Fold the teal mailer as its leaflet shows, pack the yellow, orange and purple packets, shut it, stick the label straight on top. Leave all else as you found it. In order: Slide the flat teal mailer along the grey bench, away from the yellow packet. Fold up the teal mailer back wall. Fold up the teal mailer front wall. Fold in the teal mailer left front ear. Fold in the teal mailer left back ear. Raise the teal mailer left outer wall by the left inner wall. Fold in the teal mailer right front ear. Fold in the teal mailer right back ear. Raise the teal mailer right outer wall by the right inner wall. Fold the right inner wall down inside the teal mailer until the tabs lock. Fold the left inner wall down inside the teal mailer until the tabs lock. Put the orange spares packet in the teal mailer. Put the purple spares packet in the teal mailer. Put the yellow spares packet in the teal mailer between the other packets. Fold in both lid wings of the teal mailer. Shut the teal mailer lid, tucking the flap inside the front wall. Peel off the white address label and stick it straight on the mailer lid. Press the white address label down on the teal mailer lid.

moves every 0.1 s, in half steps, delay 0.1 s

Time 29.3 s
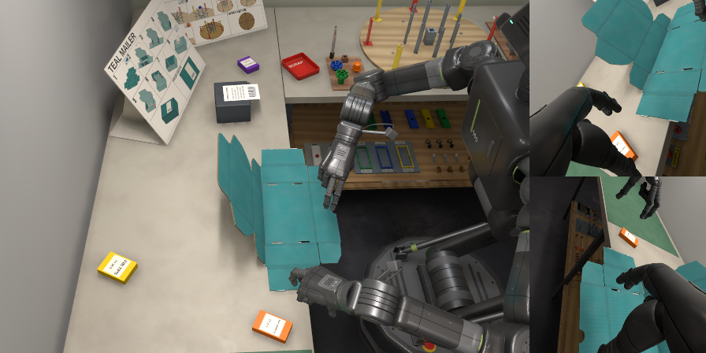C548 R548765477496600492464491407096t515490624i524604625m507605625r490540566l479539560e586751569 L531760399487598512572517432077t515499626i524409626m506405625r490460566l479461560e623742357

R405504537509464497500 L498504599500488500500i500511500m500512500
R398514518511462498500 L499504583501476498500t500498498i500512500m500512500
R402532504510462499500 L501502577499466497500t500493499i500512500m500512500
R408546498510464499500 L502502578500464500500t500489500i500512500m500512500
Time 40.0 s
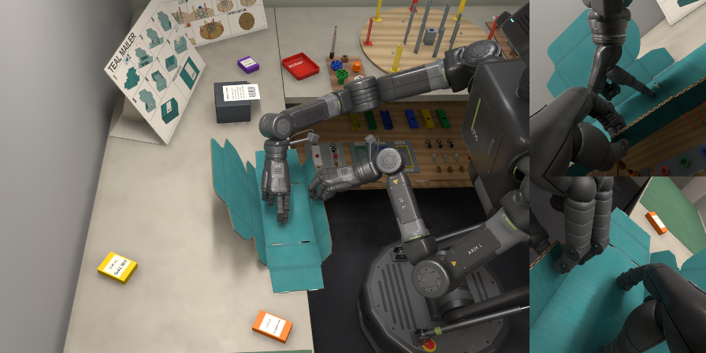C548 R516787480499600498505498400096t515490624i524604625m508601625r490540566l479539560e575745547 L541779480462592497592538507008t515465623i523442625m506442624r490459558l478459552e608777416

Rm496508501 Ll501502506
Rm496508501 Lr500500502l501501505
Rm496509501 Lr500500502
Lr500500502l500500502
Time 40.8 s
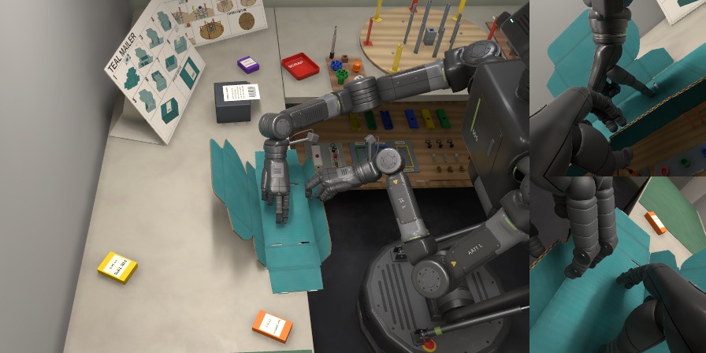C548 R515787480499600498505498400096t515490624i524604625m505607625r490540566l479539560e575745547 L541779480462592497592538507028t515475624i524432625m506432625r490460564l479461559e608777416

Rt499498499m498503500
Rm498502501
hold
Rm499501501 L499498476501502498500
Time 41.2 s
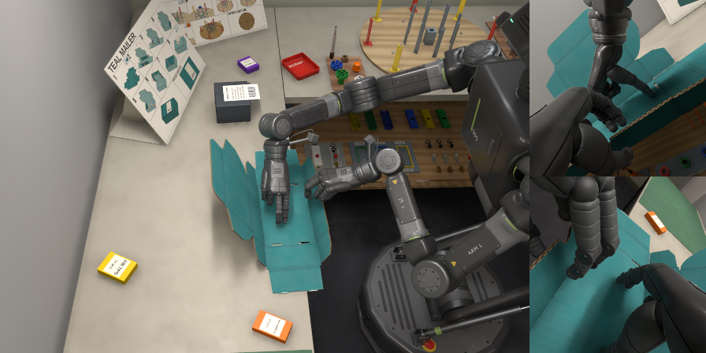C548 R515787480499600498505498400096t515490623i524604625m505607625r490540566l479539560e575745547 L541779480462592497592538507028t515475624i524432625m506432625r490460566l479461559e608777416

Rm499500501 L501498439501506498500e513494435
L503498407500510500500e524490399
Rt500500499m499499501 L504498393500512500500e535484387
Rm499499501 L503500395500512500500e541478388
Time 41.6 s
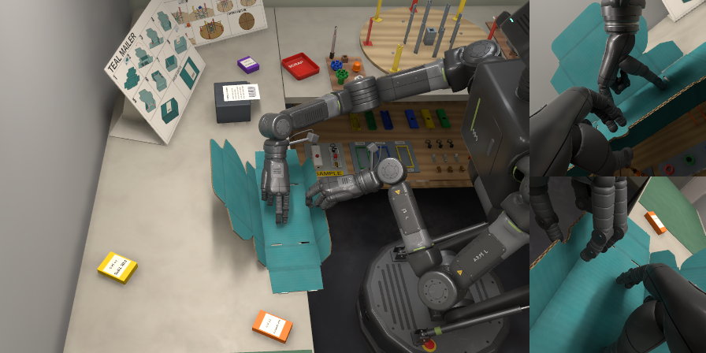C548 R515787480499600498505498400096t515489623i524604625m506607625r490540566l479539560e575745547 L541779467462592499592538503028t515475624i524432625m506432625r490460566l479461559e613775399

Rt500502500 L502498397500510500500e544468391
Rt500505501m500498501 L504498398500510500500
Rm500498502 L504498398501510498500
Rm500497502 L500506419499508497500
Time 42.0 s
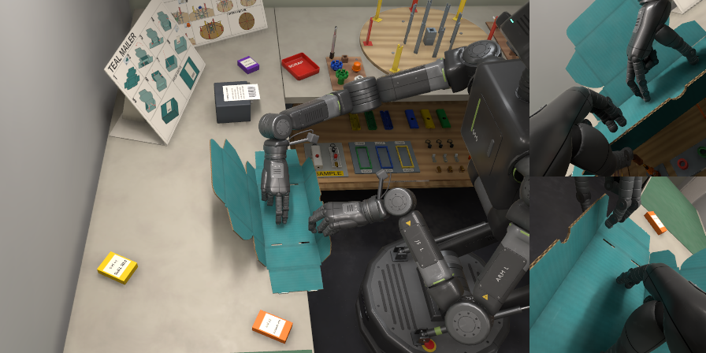C548 R515787480499600498504498400096t515489622i524604625m506607624r490540566l479539560e575745546 L542778447462592502592538496028t515475624i524432625m506432625r490460566l479461559e623767377

L492516457499504494500
R502524504508500498500m499496502 L472514489499502487500
L444494502499500483500
R502524504t499504501m500496502 L429478514499500480500
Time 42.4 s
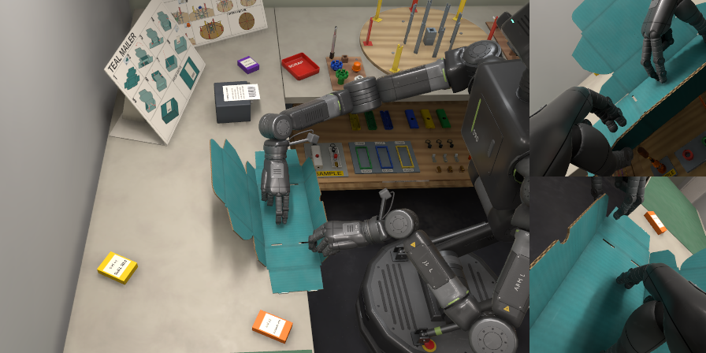C548 R515787479498600498504498400096t515490623i524604625m506606625r490540566l479539560e575745546 L539781439468595502594532492028t515475624i524432625m506432625r490460566l479461559e621764374

Rm500495502 L427474532498500477500t500499500e405478551
L443480551497500475500t500497500
L463488569497500475500
L491502577498500477500t501496500
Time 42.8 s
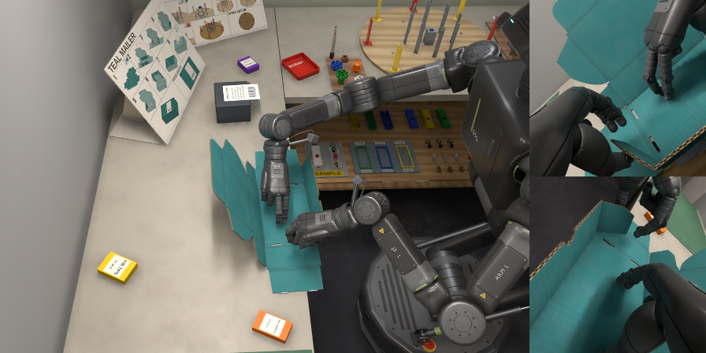C548 R515787479499600498504498400096t516490623i524604625m507606625r490540566l479539560e575745546 L527777445484599501598516492030t514477625i524432625m506432625r490460566l479461559e603760386

Rm499495503 L514514578498500477500
Rm499494503 L521516556499500480500t502497500
L514510530
L495498492499506497500
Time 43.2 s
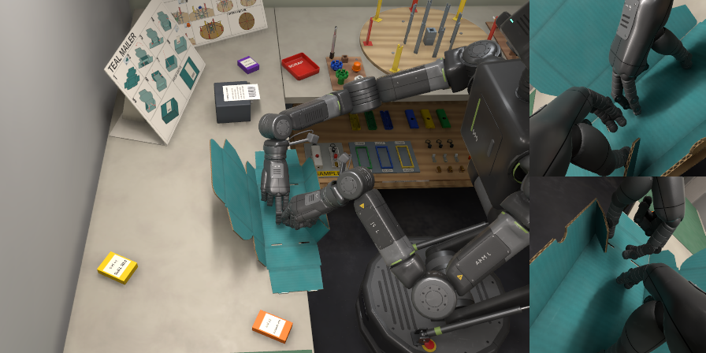C548 R515787479499600498504498400096t515491623i524604625m507606625r490540566l479539560e575745546 L529779459498600500600502492026t514473625i524432625m506432625r490460566l479461559e597761397

Rm499493502 L479490458501518498500t502501500
L477486433499530497500
L493494422501534498500t500502500
Rm499493502 L507498438500526500500t499502500
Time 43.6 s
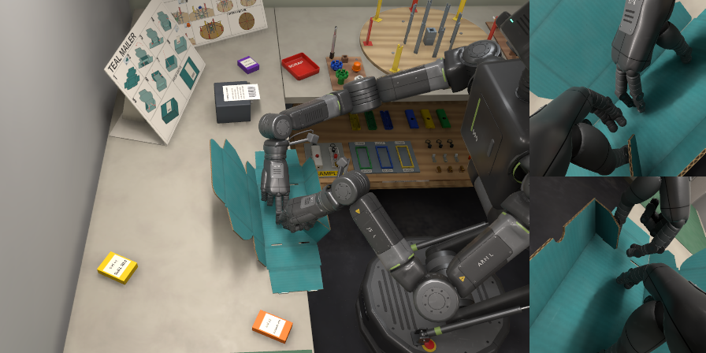C548 R515787479499600498505498400096t515491623i524604625m506605625r490540566l479539560e575745546 L527778450500600500597500478026t516473624i524432625m506432625r490460566l479461559e599757387

Rm499493502 L508500465
Rm499493502 L503498492500504500500
Rm499493502
L499500502
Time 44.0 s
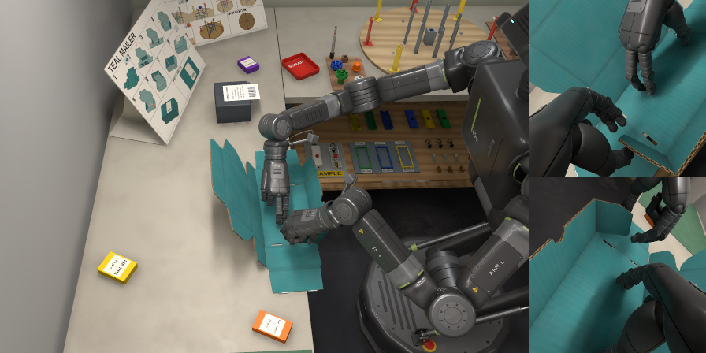C548 R515787479499600498505498400096t515491623i524604625m506605625r490540566l479539560e575745546 L528778444500600500595500469027t515475625i524432625m506432625r490460566l479461559e602756383

hold
hold
Rm499492502 L501500503
hold
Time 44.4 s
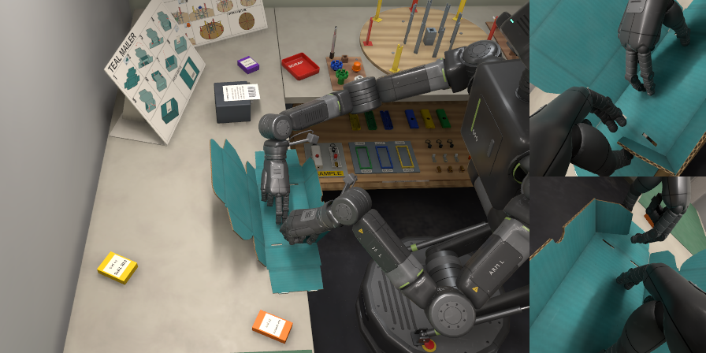C548 R515787479499600498505498400096t515491623i524604625m506605625r490540566l479539560e575745546 L528778444500600500595500469027t515475625i524432625m506432625r490460566l479461559e602756383

L501500503
hold
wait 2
L491500477508512503500t500498500i500502500m500502501
L481502452514524504500t500494499i500503500m500502500
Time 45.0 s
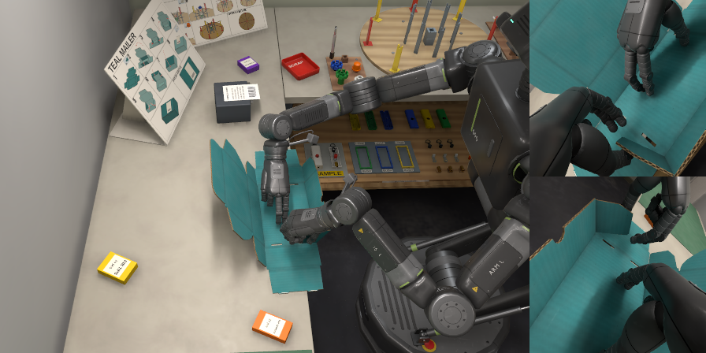C548 R515787479499600498505498400096t515491623i524604625m506605625r490540566l479539560e575745546 L527778443500600501594501466027t515474625i524432625m506432625r490460566l479461559e603756382

Rt500503501 L474502433518530505500t500497500
L473502435520532506500t500495499i500502499m500502499
Rt500504501 L473502438520532506500t501485496i499508498m500508498r500500498l500500498
L471502438520530506500t500497500i500504500m500504500r500500501l500500501
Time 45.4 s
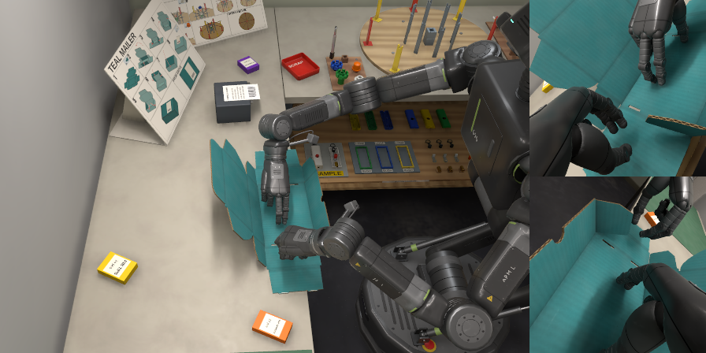C548 R515787479499600498505498400096t515491623i524604625m506604625r490540566l479539560e575745546 L522779431498599515585509448015t515467623i523437625m506436624r490460566l479461559e608754374

Rt500503501 L463504443522526507500m500503501r500500501l500500501
Rm500492503 L456508450527522506500t500500501i500499500m500501500r500499500l501500500
Rt501503501 L446514458531518503500t501489497i499505499m500506498r500500497l501500497
L439516466531514501500t500499500i500501500m500501500r500500499l501500500
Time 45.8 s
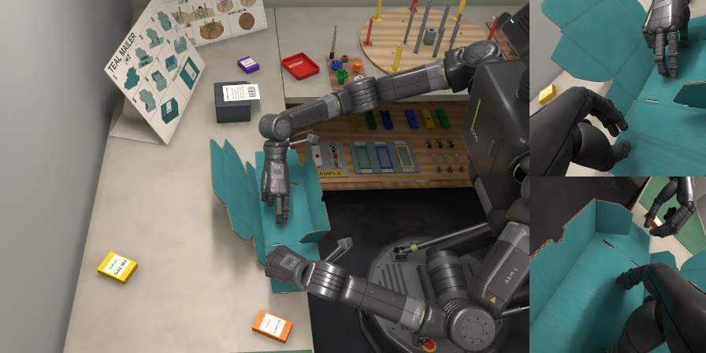C548 R515787479498600498505498400096t515491623i524604625m506604625r490540566l479539560e575745546 L514780421499594533575523438007t516462623i523440624m506441624r490459565l479461559e605753376

L438516479523510501500t499505501i501499501m500498501r500500501l500500501
L439514492515510503500r500500502
Rm499492502 L442512498509510504500
L448512521505508503500
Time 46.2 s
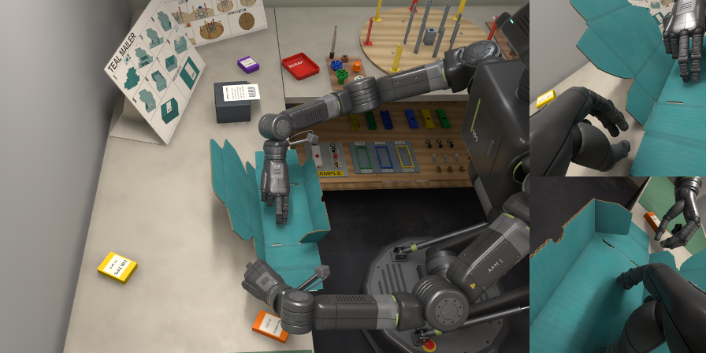C548 R515787479498600497505498400096t515491623i524604625m507604625r490540566l479539560e575745546 L501783418501589546569533436012t515466624i524439625m506439625r490460566l479461559e591747388

L458514551502506504500
L484514561
Rm498493502 L517510551
L544502535498496499500
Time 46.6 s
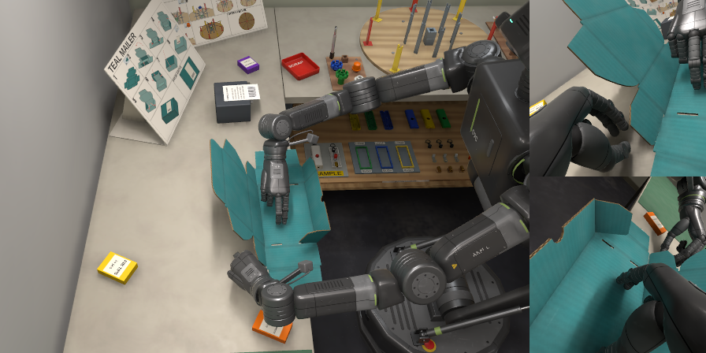C548 R515787479499600498505498400096t516491623i524604625m507604625r490540566l479539560e575745546 L497785429501588547567534434013t515467624i524439625m506439625r490460566l479461559e587746395

L559484523500492500500e572558439
L564470519500488500500
L564466534500482500500
Rt500503500 L553466555497476501500
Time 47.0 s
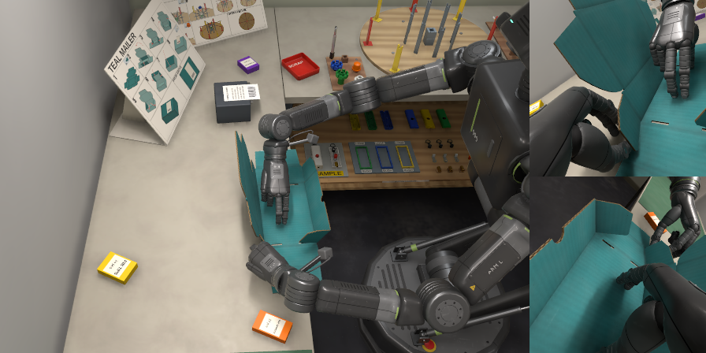C548 R515787479499600498505498400096t515491623i524604625m506604625r490540566l479539560e575745546 L509781433497589546573534440013t515467624i524439625m506439625r490460566l479461559e602756383

L537474569488474504500
L519484574478472508500
L501496572474474512500
L488502566474476514500i500499500
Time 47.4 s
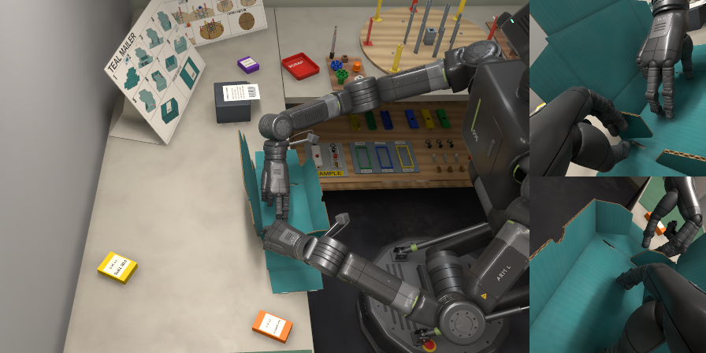C548 R515787479499600498505498400096t515492623i524604625m506604625r490540566l479539560e575744546 L513779446485593532581531451012t515467624i524439625m506440625r490460566l479461559e606759381

L479508555473476516500
Rt501503501 L476510544474478514500m500499501
L484506525483486508500
L498500499492496502500
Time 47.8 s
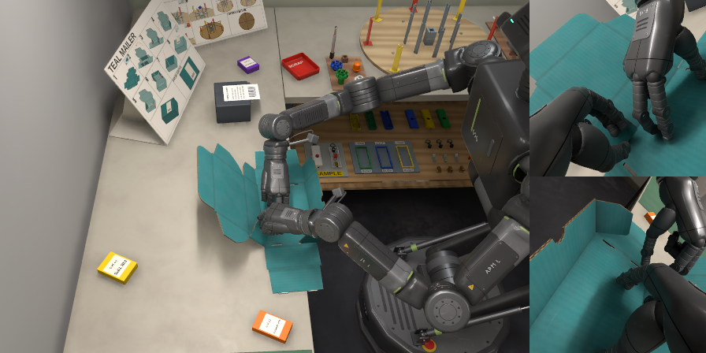C548 R515787479499600498505498400096t515492623i524604625m506604625r490540566l479539560e575744546 L509780455473595514585531457013t515467624i524439625m506440625r490460566l479461559e602762390

L520488461496504495500
Rt501502501m499492502 L531484430494506491500m500499500
L517492411495504492500
Rt501502500 L500502419497502493500
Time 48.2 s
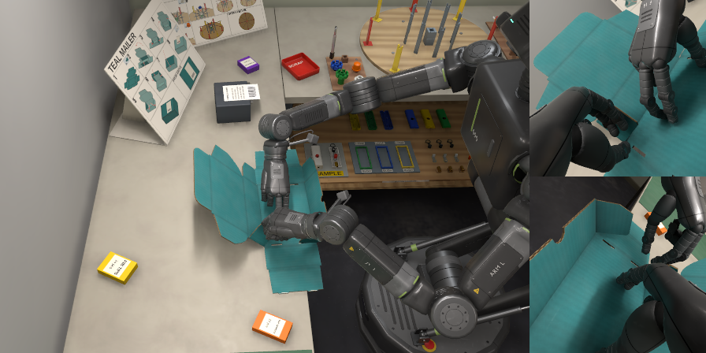C548 R515787479498600498505498400096t515492624i524604625m506604625r490540566l479539560e575744546 L513778443477597512585526454013t515467624i524439625m506439625r490460566l479461559e605758381

Rm500493502 L494506451
L495500485m500501500
hold
hold
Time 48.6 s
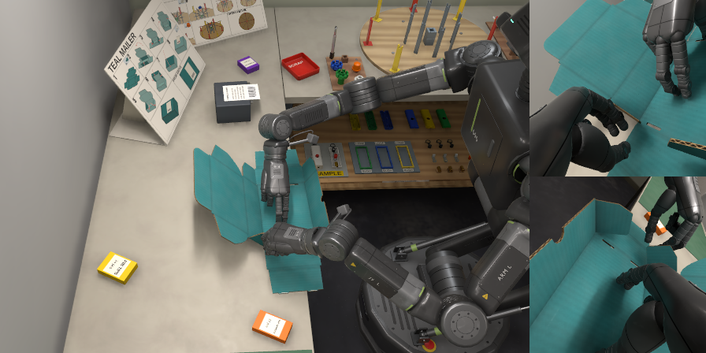C548 R515787479498600498505498400096t516492623i524604625m506605625r490540566l479539560e575744546 L512779436479597512585524454013t515467624i524439625m506439625r490460566l479461559e606757378

hold
Rt501503501
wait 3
Rt500502501
Rm499493502
Rt500502500
hold
hold
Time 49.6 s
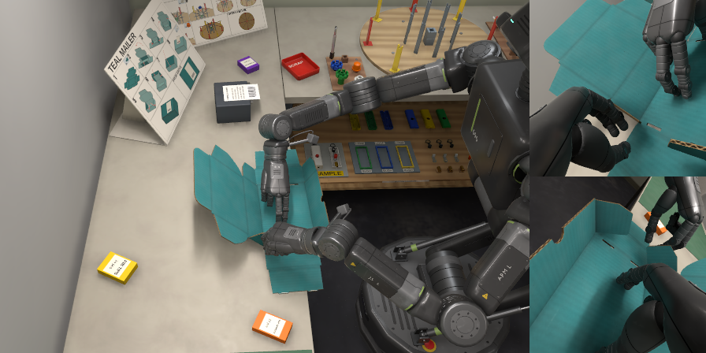C548 R515787479498600498505498400096t515492623i524604625m506604625r490540566l479539560e575744546 L512779437479597511585524454013t515467624i524439625m506439625r490460566l479461559e606757378

hold
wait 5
L501496498t500501500i500499500m500499500
L505492492500492500500t500503500i500498500m500497500
L510486480500482500500i500497500
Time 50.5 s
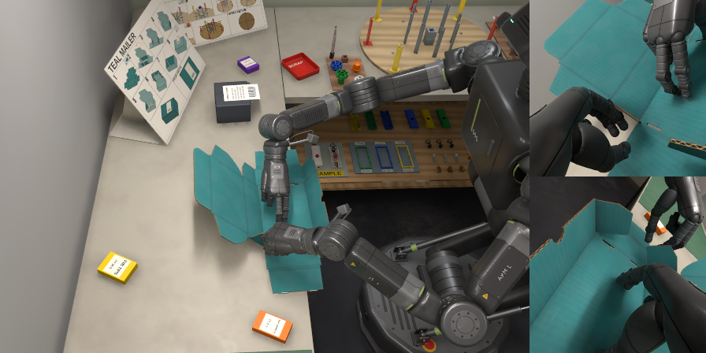C548 R515787479499600498505498400096t515492623i524604625m506604625r490540566l479539560e575744546 L513778436478597511586524455015t515468624i524438625m506438625r490460566l479461559e607757378

L515486476500478500500t500505500i500496500m500495500
L515484474500476500500t500503500m500497500
L515484474500476500500t500505500i500495500m500495500
L513484475500476500500t500503500i500498500m500498500
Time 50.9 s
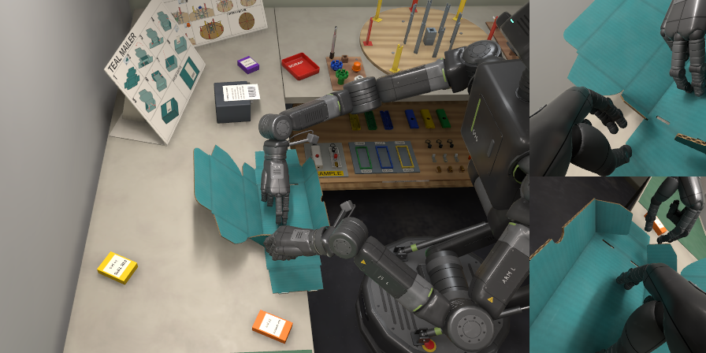C548 R515787479498600498505498400096t515492623i524604625m506604625r490540566l479539560e575744546 L516775430477597508592525470024t515472624i524434625m506434625r490460566l479461559e610758376

L513484475498476499500t500506500i500495500m500495500
L516486475500478500500t501503500i500498500m500498500
L527492480500478507500t501506500i500494500m500494500
L540498483500476512500t500502500i500498500m500497500
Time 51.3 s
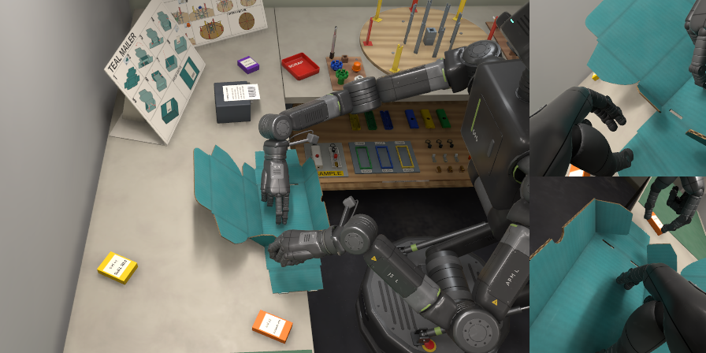C548 R515787479499600498505498400096t515492623i524604625m506604625r490540566l479539560e575744546 L519773425474596504595526485033t515477624i524429625m506429625r490460566l479461559e614759374

L548504488499476516500t500506500i500494500m500494500
L550504489500476519500t500502500i500498500m500498500
L550504489500476519500t500507500i500493500m500494500
L549504491500478519500t500502500i500498500m500498500
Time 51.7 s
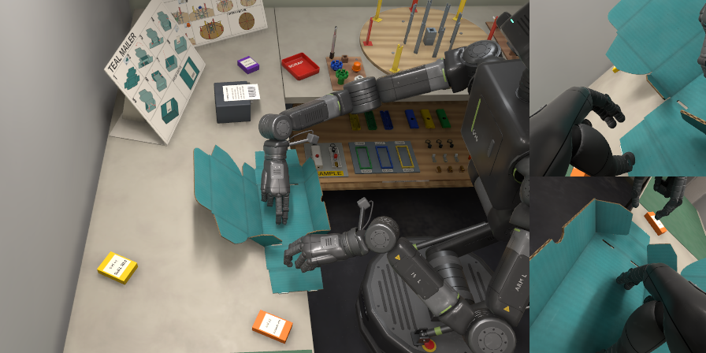C548 R515787479498600498505498400096t515492623i524604625m506604625r490540566l479539560e575744546 L529773422462592499592538501043t515482624i524424625m506424626r490460566l479461559e625765373

Rt501502501 L548512493500484526500t500505500i500496500m500496500
L548520495498492532500e585524493
L549526498496496536500i500498500e598522496
L548530500495500537500e601522505
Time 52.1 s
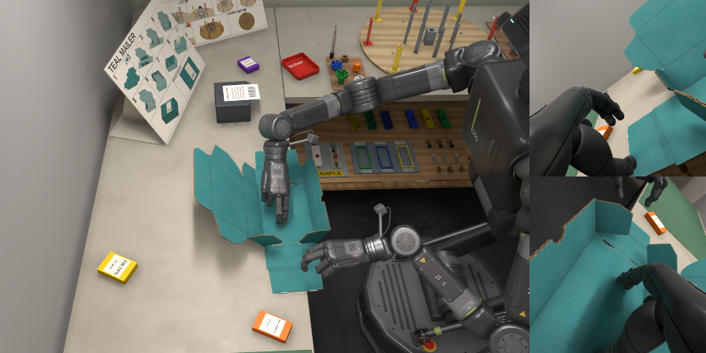C548 R515787479498600498505498400096t515492623i524604625m506604625r490540566l479539560e575744546 L538776421444582495582557508051t515487624i524420625m506420626r490460566l479461559e641770372

L539548502496504536500e604526519
L524562503497508531500e591528532
L492552502497506519500e542524531
L461528498e489516521
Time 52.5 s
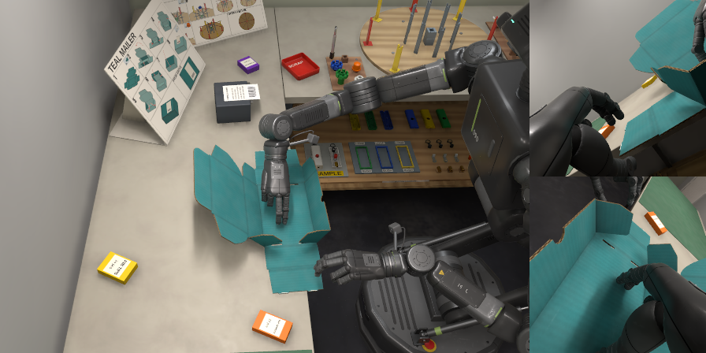C548 R515787479498600498505498400096t515492623i524604625m506604625r490540566l479539560e575745546 L543786421428569495569572504052t515487624i524420625m506420626r490460566l479461559e658775377

L441508495e457510511
L444502498500500500500e455504507
L462472500
L478440505
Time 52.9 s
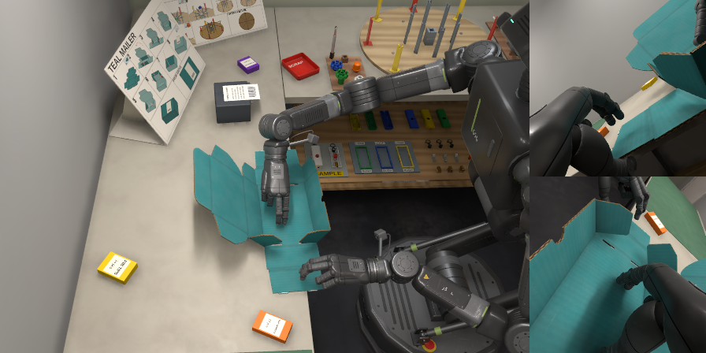C548 R515787479498600498505498400096t515492624i524604625m506604625r490540566l479539560e575744546 L532785420427568495568573504052t515487624i524420625m506420626r490460566l479461559e649776378

L487422513499502497500
L485422519500502496500t500498501
L482424529499504490500t500496501
Rm501493502 L478430538499506483500
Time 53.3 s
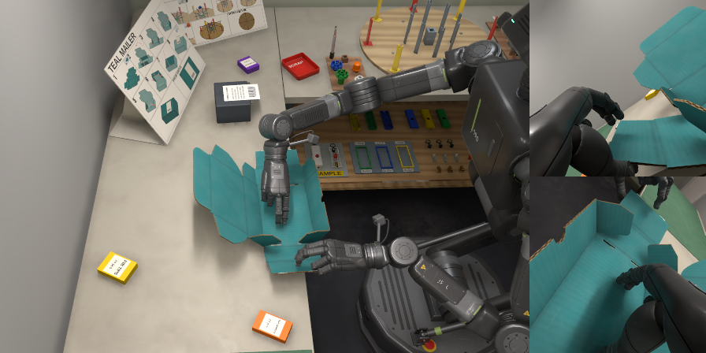C548 R515787479498600498504498400096t515493624i524604625m505604625r490540566l479539560e575744546 L530770424429570497570571503055t515491625i524420625m506420626r490460566l479461559e639772375

Rt501501500 L475444543500510474500t500494500e406464492
L475460546501512465500t500495500
Rm502493502 L475468546499514461500
L478474550498516463500t501497500
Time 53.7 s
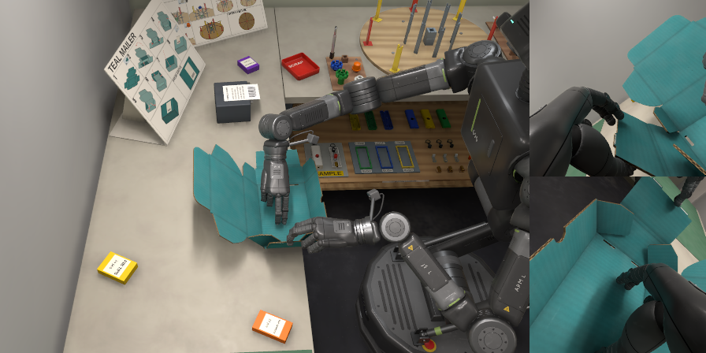C548 R515787479498600498504498400096t516493623i524604625m506605625r490540566l479539560e575745546 L526762432446584501584554497051t514486625i524420625m506420626r490460566l479461559e620765375

L479480548497518465500
L482486550497522465500t501499499
L482490555496526469500t500502500m500499500
L483496560496528473500
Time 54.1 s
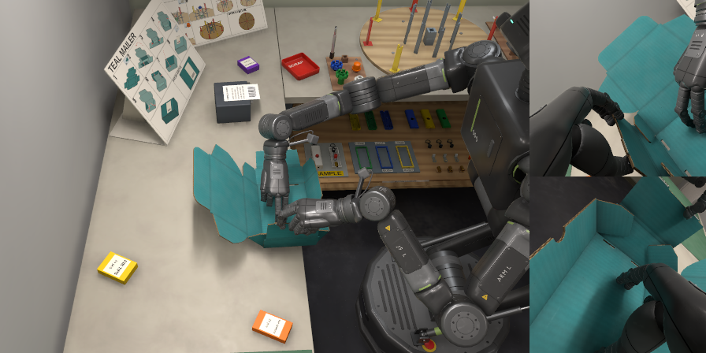C548 R515787479498600498504498400096t516493623i524604625m506605625r490540566l479539560e575745546 L522759442468594505593533483049t515484624i524420625m506421625r490460566l479461559e605758381

L484502566495530475500
Rt500501500 L484508573493530477500t500501500
L483516579492530478500m501498500
L484518573493526481500
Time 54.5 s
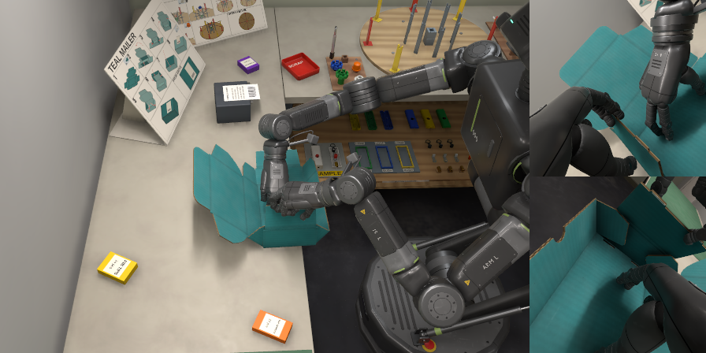C548 R515787479498600498504498400096t516493623i524604625m506605625r490540566l479539560e575745546 L520761456485599505591516463050t515486625i525420625m505423624r490460566l479461559e593753390

Rt499501500 L500498519500514496500m502494501
L516476456506502509500i498501500
Rm501492502 L522470410505496510500m502494502
Rt499502500 L518474398502500504500m501497501
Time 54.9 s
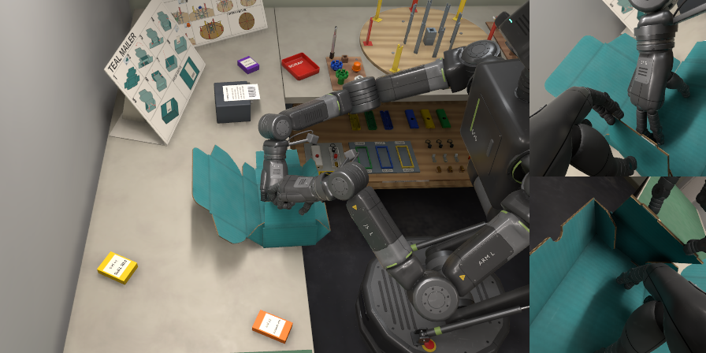C548 R515787479498600498504498400096t516493623i524604625m506605625r490540566l479539560e575745546 L521758452484598507589517458054t515487625i524416625m507418625r490460566l479461559e595752386

Rt499501500 L513470399500510500500i499504500
L511462412500516500500i499506500m501500500
L509470446500512500500m501500500
L502484478i500501500m499502500
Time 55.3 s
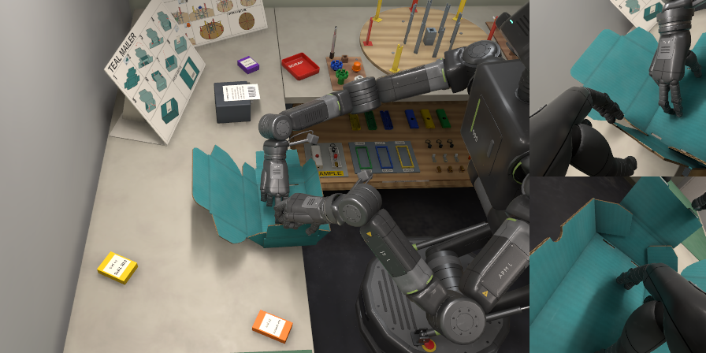C548 R515787479498600498504498400096t516492623i524604625m506605625r490540566l479539560e575745546 L523752435484598509586518452053t515487625i523421626m508417626r490460566l479461559e602747374

L501496498i501499500m499503500
hold
hold
Rt498502500
Rm502492502
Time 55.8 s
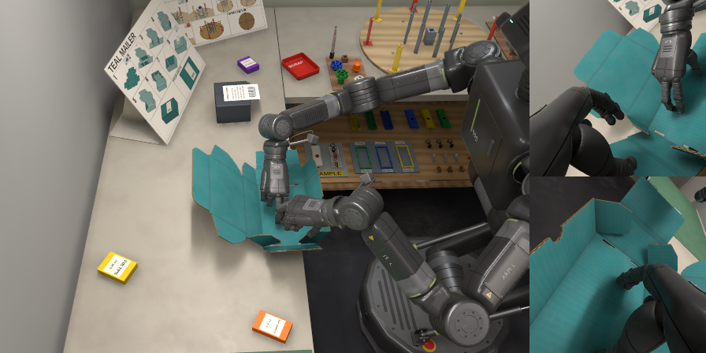C548 R515787479498600498504498400096t516492623i524604625m507605625r490540566l479539560e575745546 L523752435485598509586518451052t515487625i524420625m507420626r490460566l479461559e602747374

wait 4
Rt498502501m501491503
hold
hold
hold
R506492509 L495506523497514498500t500503500i500497500m500497500
R506456509t498509503i500495501m501494501 L490510546495530497500t500508500i500491500m500492500
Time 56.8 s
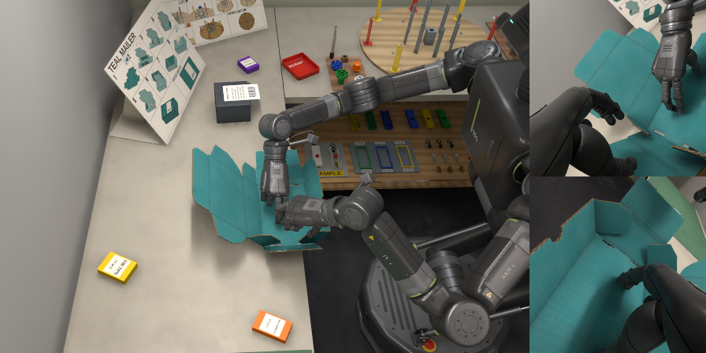C548 R515786479499600499504499400096t515493623i524604625m506603627r490540566l479539560e575744547 L523752436485599508584517449053t515487625i524420626m507419626r490460566l479461559e601747375

R505416508t500512502i500489501m500493499 L487510561493538496500t500513500i500486500m500487500
R507394507503502499500t501513500i500487500m499494498e484452518 L491504563492538497500t500517500i500484500m500484500
R517416514499514502500t501507499i500489500m499492499 L493504559492538497500t500517499i500485499m500484499
R522448521496528502500t500505499i500490500m500489500 L492508561493538496500
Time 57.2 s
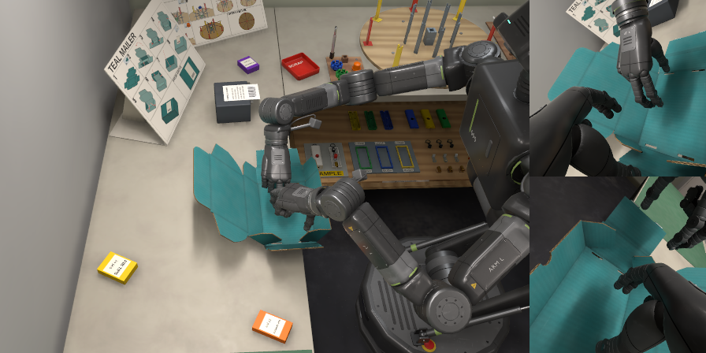C548 R516769481499600501500501400070t515507625i524590625m506593626r490540566l479539560e572738551 L520754448490599506568511427090t515506625i524401626m507401626r490460566l479461559e593745383

R526474526495536504500t500508500i500488500m500488500 L488512559493536496500
R528484530494538506500t500511500i500489500m500488500 L489518557493536496500
R534492532492540505500t500510500i500489500m500488500 L489526550495538497500
R534496532492540505500t500509500i500489500m500487500 L491534547495538497500i500499500
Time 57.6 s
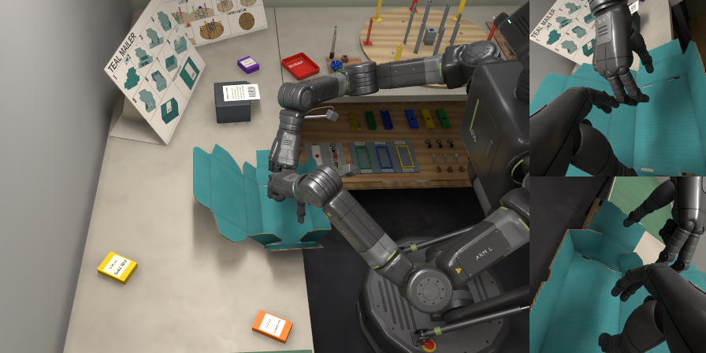C548 R522766486495600497475496403046t515517625i524577626m506577626r490540566l479539560e578742565 L518758459495600504547506412096t515511624i524397625m507396625r490460566l479461559e586743393

R534498532493538503500t500509500i500494500m500494500 L492544538493538496500
R534500532493538503500t500503500i500495500m500495500 L493550529493538496500
R534502532493538503500t500504500 L495554518493536496500
R534502532494538506500t501512497i499492498m500492497r500500498l500500499 L497560512495534497500
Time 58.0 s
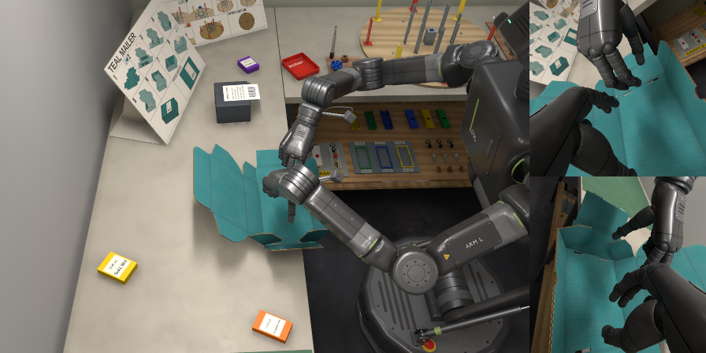C548 R528766493491599494450491414031t515523625i524569626m506569626r490540566l479539560e586747576 L516768465499600500522500402096t515511624i524396625m507396625r490460566l479461559e582742402

R535500530494538506500t500502500i500499500m500499500r499500500 L496576509496524500500
R535502530493538503500t500499500i500501500m500501500 L497590508
R534502529493538503500r500500501 L500576504
R533502531495538504500l500500501 L500550500500500500500e506512506
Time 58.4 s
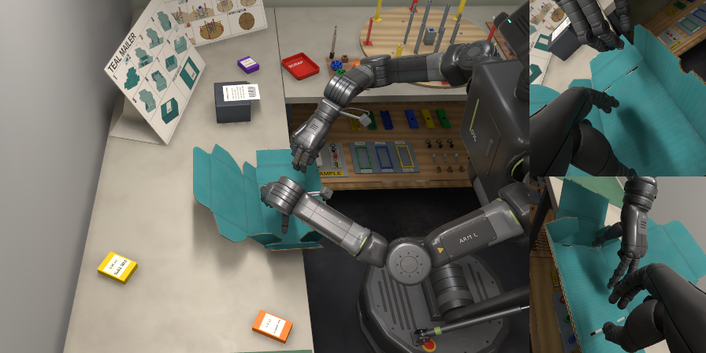C548 R534766499486599493429485431027t515526624i524568625m506568625r490540566l478539559e594751583 L516784467500600498511498401096t515511624i524396625m507396625r490460566l479461559e582746407

R533502531494538506500 L500532500
R533504531492538505500 L501528498
R529508533493538503500 L502524497
R522512536495538504500 L502522497m499499502
